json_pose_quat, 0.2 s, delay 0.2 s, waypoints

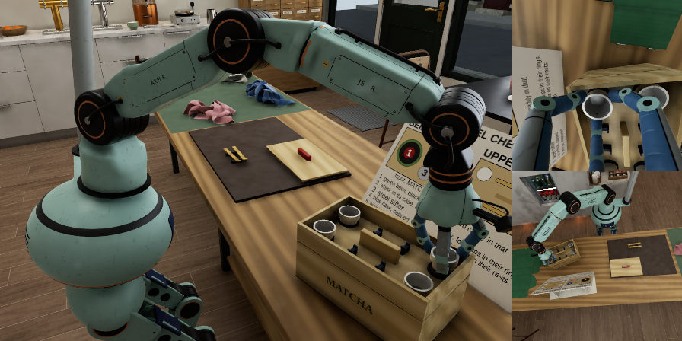R 437 -529 138, 15 -6 -99, -91 37 -16, 37, tips 0 -25 146, 24 14 146, -24 14 146. Base. Camera -55 -878 583, 34 82 -47, 92 -39 -2
{"arm": {"position": [0.437, -0.529, 0.138], "rotation": [0.045, -0.556, 0.827, -0.066], "gripper": 0.037, "thumb": [0.000, -0.025, 0.146], "index": [0.024, 0.014, 0.146], "middle": [-0.024, 0.014, 0.146]}, "base": [0.000, 0.000, 0.000]}

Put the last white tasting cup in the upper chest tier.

{"arm": {"position": [0.437, -0.527, 0.126], "rotation": [0.045, -0.557, 0.826, -0.066], "gripper": 0.022, "thumb": [0.000, -0.008, 0.139], "index": [0.000, 0.002, 0.134], "middle": [0.000, 0.001, 0.134]}}
